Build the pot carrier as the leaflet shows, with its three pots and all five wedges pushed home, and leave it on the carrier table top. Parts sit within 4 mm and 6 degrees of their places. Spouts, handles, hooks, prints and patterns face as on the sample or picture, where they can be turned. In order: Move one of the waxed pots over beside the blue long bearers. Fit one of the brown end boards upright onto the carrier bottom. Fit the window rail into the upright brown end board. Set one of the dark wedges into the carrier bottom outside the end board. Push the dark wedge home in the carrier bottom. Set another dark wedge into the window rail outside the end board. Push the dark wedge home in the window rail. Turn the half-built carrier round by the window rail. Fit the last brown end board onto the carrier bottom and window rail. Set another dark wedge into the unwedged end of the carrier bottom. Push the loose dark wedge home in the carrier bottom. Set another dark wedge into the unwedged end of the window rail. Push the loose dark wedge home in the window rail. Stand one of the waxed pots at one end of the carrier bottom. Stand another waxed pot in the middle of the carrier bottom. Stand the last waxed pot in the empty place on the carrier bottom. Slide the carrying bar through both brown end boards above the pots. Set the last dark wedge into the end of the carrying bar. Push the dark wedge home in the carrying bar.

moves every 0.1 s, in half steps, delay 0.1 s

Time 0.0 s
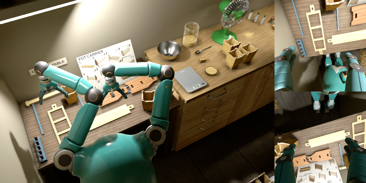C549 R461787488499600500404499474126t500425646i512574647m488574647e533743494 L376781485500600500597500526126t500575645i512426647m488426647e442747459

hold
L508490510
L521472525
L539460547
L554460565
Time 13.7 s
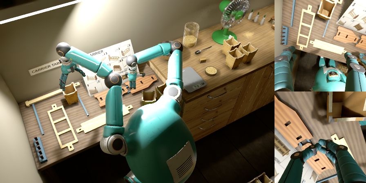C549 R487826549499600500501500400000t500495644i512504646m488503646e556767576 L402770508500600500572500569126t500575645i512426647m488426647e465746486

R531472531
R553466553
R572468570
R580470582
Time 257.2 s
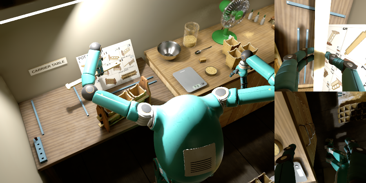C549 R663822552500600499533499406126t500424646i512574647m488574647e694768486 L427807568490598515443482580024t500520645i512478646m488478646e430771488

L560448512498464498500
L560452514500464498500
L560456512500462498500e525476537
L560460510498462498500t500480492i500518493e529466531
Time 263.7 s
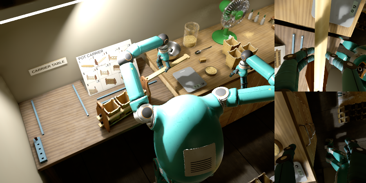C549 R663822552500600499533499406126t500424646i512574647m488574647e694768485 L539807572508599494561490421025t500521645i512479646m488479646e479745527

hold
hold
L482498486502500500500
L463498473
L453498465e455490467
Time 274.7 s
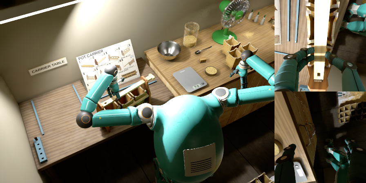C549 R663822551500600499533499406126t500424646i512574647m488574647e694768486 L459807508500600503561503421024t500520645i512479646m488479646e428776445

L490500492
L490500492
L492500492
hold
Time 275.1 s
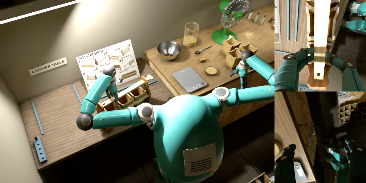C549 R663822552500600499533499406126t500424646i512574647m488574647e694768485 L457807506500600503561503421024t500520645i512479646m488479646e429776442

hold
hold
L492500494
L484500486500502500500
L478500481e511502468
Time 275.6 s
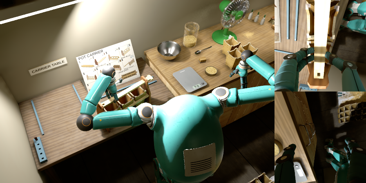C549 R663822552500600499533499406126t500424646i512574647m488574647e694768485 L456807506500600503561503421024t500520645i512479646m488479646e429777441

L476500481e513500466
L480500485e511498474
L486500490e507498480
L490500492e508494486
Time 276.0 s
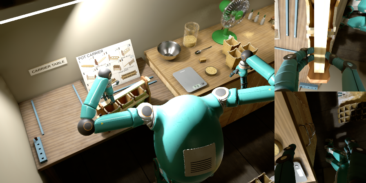C549 R663822551500600499533499406126t500424646i512574647m488574647e694768485 L451807502500600503561503421024t500520645i512479646m488479646e431777435

L494500494
hold
L498500500
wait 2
Lt500483494i500513496m500514496
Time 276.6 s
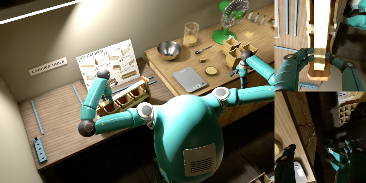C549 R663822552500600499533499406126t500424646i512574647m488574647e694768485 L450807501499600503561503421025t500521645i512478646m488478646e432777433

Lt500494498i500505499m500505499
Lt500501500i500499500m500499500
Lt500502500i500498500m500498500
Lt500503500i500497500m500497500
Lt500504500i500496500m500496500
Lt500510500i500491500m500491500
Li500493500m500493500
hold
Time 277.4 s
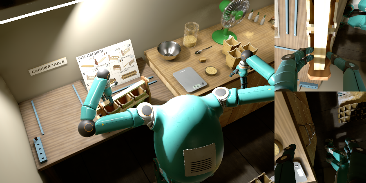C549 R663822552500600499533499406126t500424646i512574647m488574647e694768486 L450807501499600503561503421036t500527645i512473646m488473647e432777432

hold
hold
hold
L500496500
L500476498
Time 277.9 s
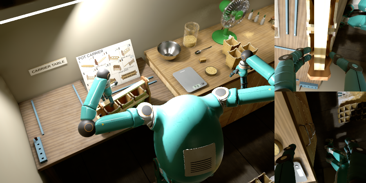C549 R663822552500600499533499406126t500424646i512574647m488574647e694768485 L450807501499600503561503421047t500533645i512468646m488468647e432777432

L500454498e500482508
L502446500e500474512
L502450500e498478514
L500470500
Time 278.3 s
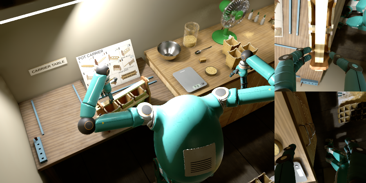C549 R663822552500600499533499406126t500424646i512574647m488574647e694768486 L450797500499600503561503421047t500533645i512468646m488468647e432773434

L500492500
hold
L500500500
L498498502500502500500t500496500i500504500m500504500
L490494510502512500500t500488500i500512500m500512500
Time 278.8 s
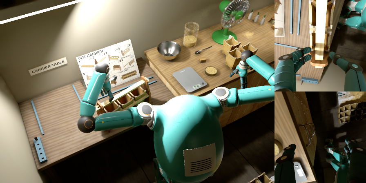C549 R663822552500600499533499406126t500424646i512574647m488574647e694768486 L450795500499600503561503421047t500533645i512468646m488468647e432772436

L479490523502522500500m500512500e500486510
L455490541502534500500t500497500i500502500m500502500e499478520
L431494556504546502500t500490497i500508498m500508498
L413502558504550502500t500498500i500502500m500502500
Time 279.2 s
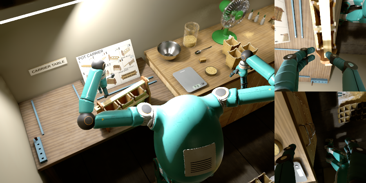C549 R663822551500600499533499406126t500424646i512574647m488574647e694768485 L443793507500600504544504410029t500523645i512477646m488478647e432769439

L407510550504552504500t500489497i500508498m500509498
L409518538504552504500t500502501i500500501m500500501
L411524526504554506500t500496499i500503499m500503499
L414530514504554506500t500505502i500498501m500497501
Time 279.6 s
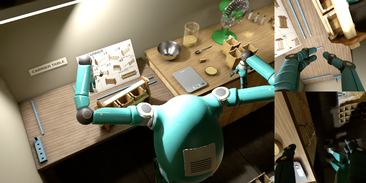C549 R663822552500600499533499406126t500424646i512574647m488574647e694768485 L423795517500600507506507400017t500517644i512482646m488483646e430769446

L420534506504552506500
L426538496502552506500i500498501
L430540488502554506500
L436540482502554506500
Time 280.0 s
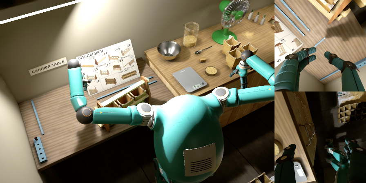C549 R663822552500600499533499406126t500424646i512574647m488574647e694768485 L406803518499600508467507406022t500520645i512481646m488481646e430769447

L439540478500554504500
L443540475496552500500
L447540473490552494500
L453538471486552492500
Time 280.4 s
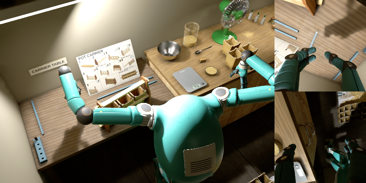C549 R663822551500600499533499406126t500424646i512574647m488574647e694768485 L393812513501600506433505426022t500520645i512481646m488481646e430769446

L455536471484550490500
L459534471480548491500
L463534471476546493500
L465534471474546495500
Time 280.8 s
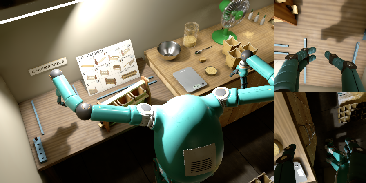C549 R663822552500600499533499406126t500424646i512574647m488574647e694768485 L383820506508599490411502455022t500520645i512481646m488481646e427771455

L469532471472546495500
L471530469470544495500
L473528471470542497500
L475528471468542499500
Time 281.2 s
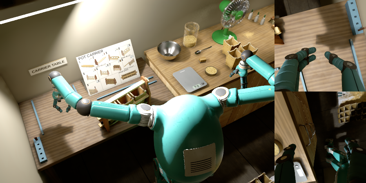C549 R663822552500600499533499406126t500424646i512574647m488574647e694768485 L376826499504594467401500486022t500520645i512481646m488481646e426774464

L475528471468542503500
L477526473468542505500
L479526473466540505500
L481524472466540507500
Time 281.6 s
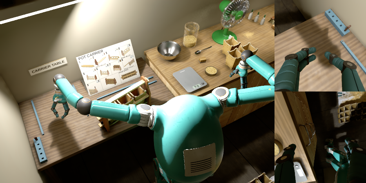C549 R663822552500600499533499406126t500424646i512574647m488574647e694768485 L371832492488583446402498518022t500520645i512481646m488481646e425777467

L481524472468540511500
L481522470468540513500
L481522470468540515500
L481520470470538519500
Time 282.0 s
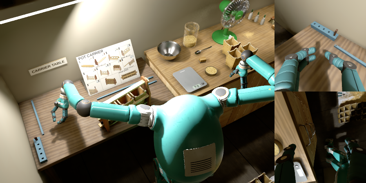C549 R663822552500600499533499406126t500424646i512574647m488574647e694768485 L366837486464566434412499547022t500520645i512481646m488481646e425777465

L481520470471538521500
L477518473471538521500
L477518473473538523500
L475518473477536523500
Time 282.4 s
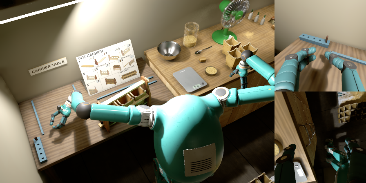C549 R663822552500600499533499406126t500424646i512574647m488574647e694768485 L361840480436543436429499571022t500520645i512481646m488481646e425777460

L473518475481534522500
L469518477485530522500
L465518477488526518500
L463520479492518512500
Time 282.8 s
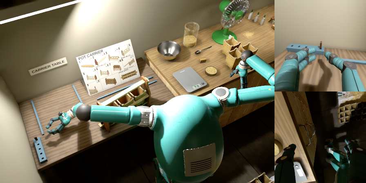C549 R663822552500600499533499406126t500424646i512574647m488574647e694768485 L354844475416522450449500586022t500520645i512481646m488481646e425777457

L465518479496510508500
L470516483498504506500
L476512487
L488508494
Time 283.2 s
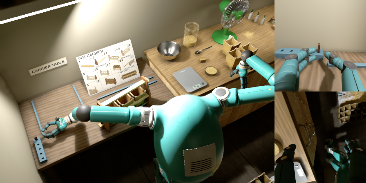C549 R663822552500600499533499406126t500424646i512574647m488574647e694768485 L347847471412515455454500589022t500520645i512481646m488481646e424780458

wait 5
L500500498
hold
hold
hold
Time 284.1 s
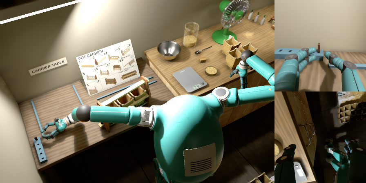C549 R663822552500600499533499406126t500424646i512574647m488574647e694768485 L346848470412516455454500589022t500520645i512481646m488481646e424781459

L490504492
L478506485500500498500
L474506481
L476504481
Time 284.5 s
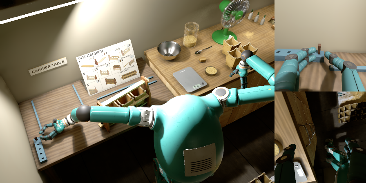C549 R663822552500600499533499406126t500424646i512574647m488574647e694768485 L343849468412516455454500589022t500520645i512481646m488481646e424781459

L478504485
L480504489
L482504492
L486504494
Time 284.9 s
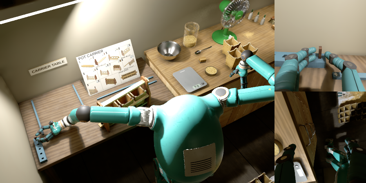C549 R663822552500600499533499406126t500424646i512574647m488574647e694768485 L338850465412516455454500589022t500520645i512481646m488481646e424783459

L492502496
hold
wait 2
Lt500495500i500504500m500505500
hold
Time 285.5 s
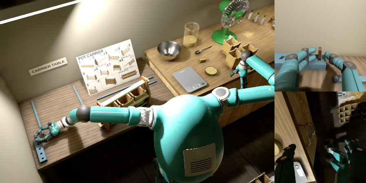C549 R663822552500600499533499406126t500424646i512574647m488574647e694768485 L336850464412516455454500589022t500520645i512481646m488481646e424783460

Lt500495500i500504500
Lt500495500i500505500m500505500
Lt500495500m500505500
Lt500495500i500505500m500505500
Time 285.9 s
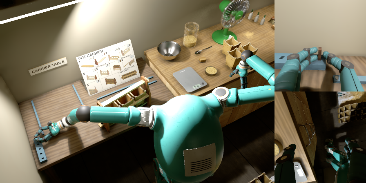C549 R663822552500600499533499406126t500424646i512574647m488574647e694768485 L336850464412516455454500589012t500515645i512485646m488486646e424783460

Lt500495500i500505500m500505500
Lt500499500i500505500m500500499
Lt500494497i500504498m500505498
Lt500482491i500512494m500514494
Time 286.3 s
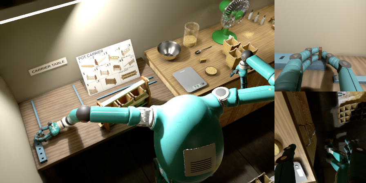C549 R663822552500600499533499406126t500424646i512574647m488574647e694768485 L336850464412516455454500589005t500511646i512489647m488489647e424783460

Lt500472483i500519489m500522489
Lt500471481i500522488m500524487
Lt500472482
Lm500524488
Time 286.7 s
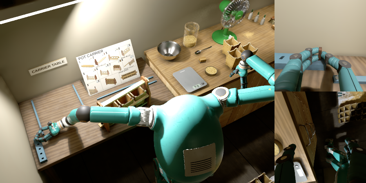C549 R663822552500600499533499406126t500424646i512574647m488574647e694768485 L336850464412516455454500589002t500509645i512490646m488490646e424783460

hold
hold
L500488500
L500476500
L500470500
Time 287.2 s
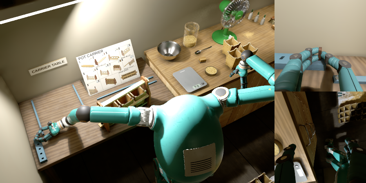C549 R663822552500600499533499406126t500424646i512574647m488574647e694768485 L336849464412516455454501589001t500509644i512490646m488490646e424783459

L500468500
L500462500
L500454500
L500446500
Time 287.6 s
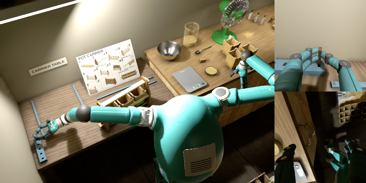C549 R663822552500600499533499406126t500424646i512574647m488574647e694768485 L336842464412516455454500589001t500509644i512490646m488490646e425778456

L500438500
L500442500
L500454500
L500474500
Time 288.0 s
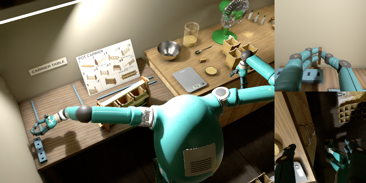C549 R663822552500600499533499406126t500424646i512574647m488574647e694768485 L336829464412516455454500589001t500509644i512490646m488490646e428772451

hold
hold
hold
L500500502
B500501500
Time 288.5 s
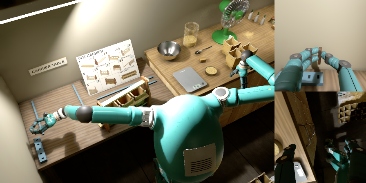C549 R663822552500600499533499406126t500424646i512574647m488574647e694768486 L336826464412516455455500589001t500509644i512490646m488490646e429770449

L502500504 B500502501
L504500508 B500502502
L504500510 B499502502
L506500512500502500500 B499503502
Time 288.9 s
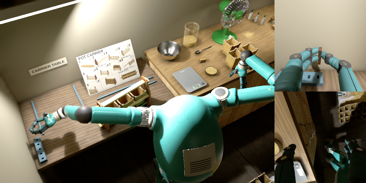C549 R661822552500600499534499406126t500424646i512574647m488574647e694768486 L336826465412516455454500589001t500509644i512490646m488490646e428770449

L508500512 B499504503
L508502514 B500505504
L510502516500502500500 B500506504
L510500520 B499506504
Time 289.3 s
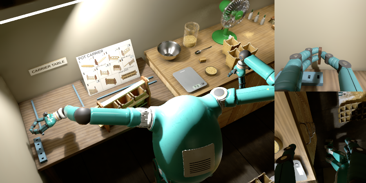C549 R659822552500600499534499406126t500424646i512574647m488574647e692768486 L336826464412516455454500589001t500509644i512490646m488490646e426770447

L513500522500502500500 B499507505
L515500522 B499507505
L515500524498502500500 B499508506
L515502528 B498508506
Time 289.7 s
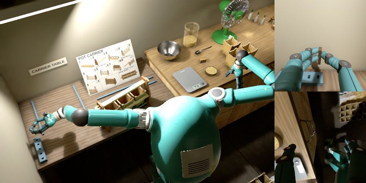C549 R655822552500600499536499407126t500424646i512574647m488574647e689768487 L336826465412516455454500589001t500509644i512490646m488490646e424771445

L517502528500504500500 B498509506
L517500528 B499509506
L519498528500502500500 B499510507
L519502532500502498500 B498510508
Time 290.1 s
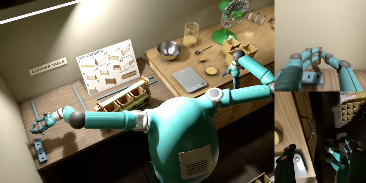C549 R649822552500600499538499407126t500424646i512574647m488574647e685768488 L336826465412516455455501589001t500509644i512490646m488490646e420771442

L519502534500504500500t500473484i500523488m500525487 B498511508
L521500533500504500500 B498511508
L521500535500504500500 B498511508
L521500535 B498512508
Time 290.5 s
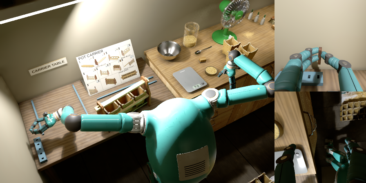C549 R643822552501600499540499408126t500424646i512574647m488574647e680768488 L336826465412516455455501589001t500509645i512490646m488490646e415772438

L523500535500502500500 B499512509
L523502537500504500500 B499512509
L523500539500504500500 B498512509
L523498537500504500500 B498513509
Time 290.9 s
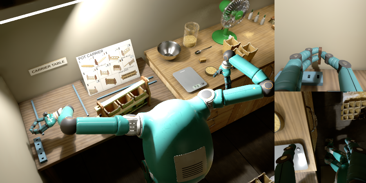C549 R635822552501600499542499409126t500424646i512574647m488574647e674768489 L336826465412516455455501589001t500509645i512490646m488490646e410774434

L523500537500504500500 B498513509
L523502539500504500500 B498513509
L523500539 B498512509
L525500539500504500500 B498512509
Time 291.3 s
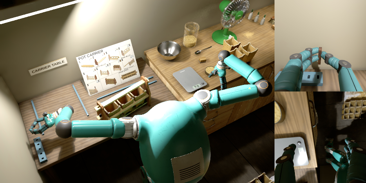C549 R627822552501600499545499411126t500424646i512574647m488574647e668768490 L336826465412516455455501589001t500509645i512490646m488490646e404776431

L525500537 B498513509
L523500537500504500500 B498513509
L521502537500504500500 B498513509
L523500537 B498512509
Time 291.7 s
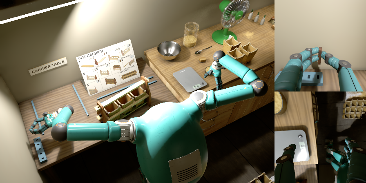C549 R620822551501600499547499412126t500424646i512574647m488574647e662768491 L336826464412516455455500589001t500509645i512490646m488490646e399779428

L523500537498504500500 B498512509
L523500537e495508526 B498512509
L521500535500504500500e497502524 B498512509
L521500535e497504520 B498511508
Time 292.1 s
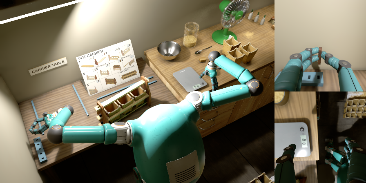C549 R612822550501600500550499413126t500424646i512574647m488574647e656768491 L336826464412516455454501589001t500509645i512490646m488490646e393781426

L521500533500502500500e495514520 B498511508
L521498531500502500500e495512520 B499510507
L519502530500502500500e497508520 B499510507
L519502532500504500500e497506524 B498510507
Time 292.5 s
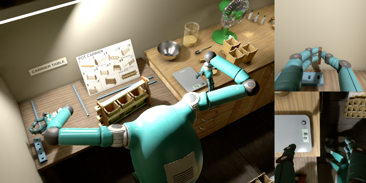C549 R606822550500600500552500414126t500424646i512574647m488574647e651768491 L336826464412516455454501589001t500509645i512490646m488490646e389783424

L519500530e499502522 B498510507
L517496526500502502500e499492526 B499509507
L515502526500502500500e501486530 B499508506
L513496526500502500500e503476532 B499507505
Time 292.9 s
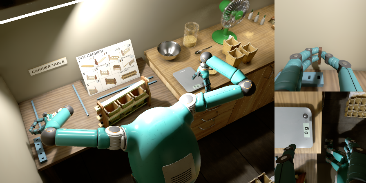C549 R600822549501600499553499415126t500424646i512574647m488574647e646768491 L336826464412516455454501589001t500509645i512490646m488490646e385783424

L513498522500502500500e503476530 B499507505
L512500518500502500500e503482526 B499507505
L510500518500502500500e503486522 B499506504
L510500516e503488522 B499505504
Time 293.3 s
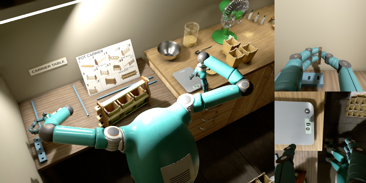C549 R596822548501600500555499416126t500424646i512574647m488574647e643768491 L336826464412516455454501589001t500509645i512490646m488490646e383779426

L510500516 B499505504
L508498512 B499504503
L504500508500502500500 B500503502
L504500508e502492510 B500503502
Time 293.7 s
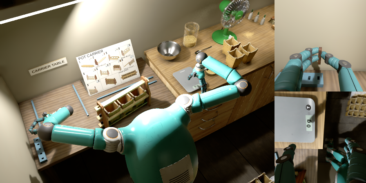C549 R593822547501600500556499417126t500424646i512574647m488574647e641768491 L336826464412516455454501589001t500509645i512490646m488490646e382777427

L504500508
hold
hold
L502498502
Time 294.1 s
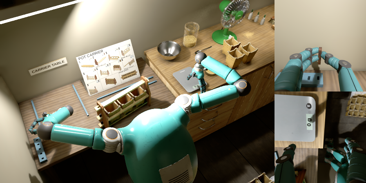C549 R593822547501600500556499417126t500424646i512574647m488574647e640768491 L336826464412516455455501589001t500509645i512490646m488490646e382776428

hold
hold
hold
L504496498502512500500
L508494498502524502500
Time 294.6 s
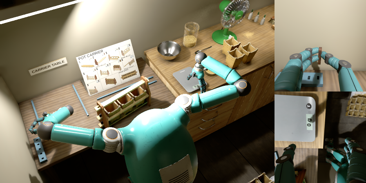C549 R593822547501600500556499417126t500424646i512574647m488574647e640768491 L336826464412516455455501589001t500509645i512490646m488490646e382776428

L516494496504536506500
L520496496508546508500
L520496500510552508500
L520496501510552510500
